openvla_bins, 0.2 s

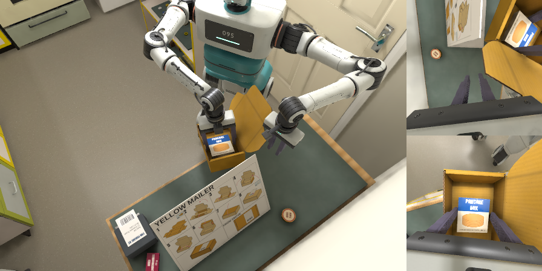R 69 33 1132, 15 59 79, 98 -21 -3, 98. L 267 49 1049, 3 49 87, -70 -61 36, 27. Base. Camera 1961, -3 -49 -87

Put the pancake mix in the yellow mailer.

128 128 128 128 128 128 197 128 128 128 128 128 128 53 128 128 123
